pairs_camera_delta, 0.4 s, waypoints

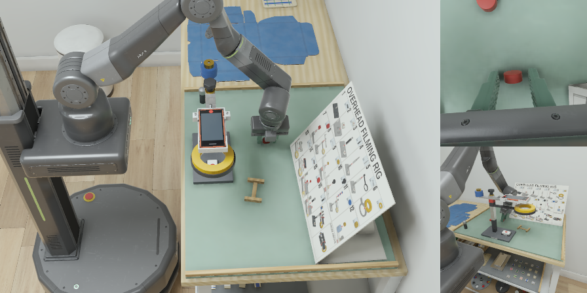R 147 -23 1690, -1 41 91, 100 -4 3, 37. Base. Camera 1285, -1 -66 -75

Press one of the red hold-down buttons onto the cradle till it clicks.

position x=-1 y=-6 z=+5 rotation rx=-25.1 ry=+1.0 rz=-1.0 | base forward=+0 left=+0 turn_left=+0.0
